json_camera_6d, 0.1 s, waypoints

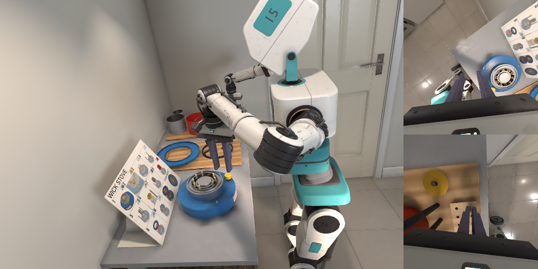R 230 -137 1852, 18 87 45, 93 1 -38, 7. L 72 110 910, 18 87 46, -83 -11 54, 37. Base. Camera 829, -18 -87 -45
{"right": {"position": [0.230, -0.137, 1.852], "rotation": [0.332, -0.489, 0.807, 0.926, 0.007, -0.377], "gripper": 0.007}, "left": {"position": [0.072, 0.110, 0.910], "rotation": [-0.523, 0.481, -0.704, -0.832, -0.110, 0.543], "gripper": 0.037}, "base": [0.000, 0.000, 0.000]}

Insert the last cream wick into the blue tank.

{"right": {"position": [0.224, -0.164, 1.836], "rotation": [0.324, -0.491, 0.809, 0.928, 0.001, -0.371], "gripper": 0.006}, "left": {"position": [0.073, 0.110, 0.911], "rotation": [-0.519, 0.482, -0.706, -0.835, -0.109, 0.540], "gripper": 0.037}, "base": [0.000, 0.000, 0.001]}
